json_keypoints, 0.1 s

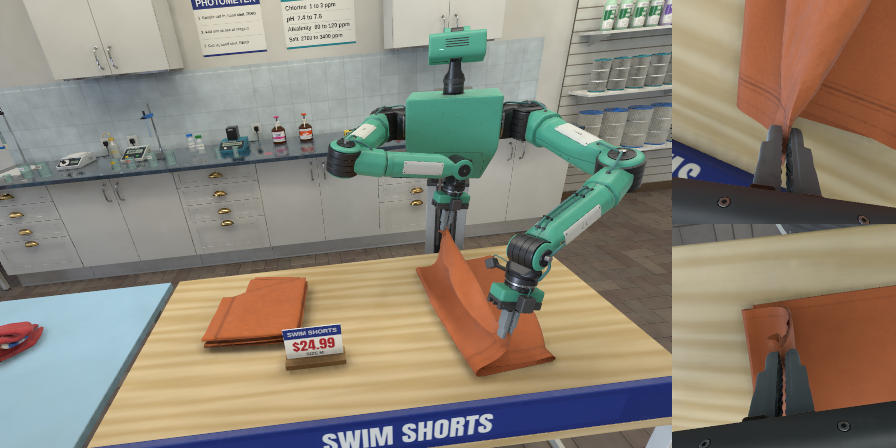R 344 -2 170, 8 -14 -99, -44 88 -16, 4. L 752 149 100, 24 -15 -96, -43 87 -25, 5. Base. Camera 1474 -4 741, -85 -29 -44, -29 95 -8
{"right": {"points": [334.0, 15.5, 288.4, 349.2, -12.3, 172.0, 338.5, 9.0, 168.0]}, "left": {"points": [723.7, 167.7, 215.1, 746.8, 160.1, 96.9, 757.7, 138.2, 103.1]}, "base": [0.0, 0.0, 0.000]}

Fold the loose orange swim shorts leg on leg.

{"right": {"points": [320.0, 40.8, 265.3, 336.8, 9.9, 150.2, 328.1, 27.4, 146.0]}, "left": {"points": [714.8, 186.8, 201.7, 741.9, 169.6, 85.5, 751.4, 150.7, 92.7]}, "base": [0.1, -0.2, 0.000]}
